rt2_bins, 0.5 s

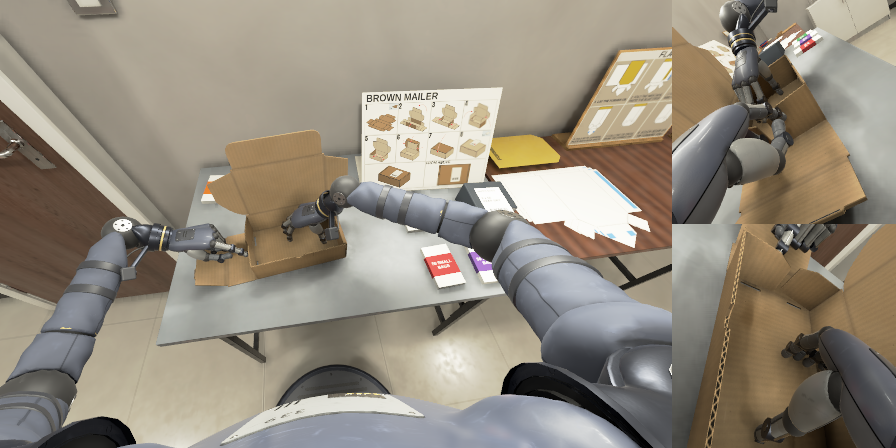R 523 34 16, 1 0 -100, 23 97 1, 86, tips 15 -2 126, 21 96 126, 3 102 125, -13 100 122, -27 98 106. L 470 250 33, -4 -39 -92, -15 91 -38, 0, tips 33 -78 94, 29 -109 122, 6 -41 64, -10 -37 59, -22 -37 55. Base. Head -6 54. Camera 120 -8 628, 59 -6 -81, -11 -99 0

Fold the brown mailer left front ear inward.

0 128 128 128 128 128 128 75 128 123 127 128 131 127 128 129 128 128 128 128 128 128 128 115 83 128 128 128 128 255 128 128 128 128 128 127 128 128 128 128 128 128 128 128 128 128 128 128 128 128
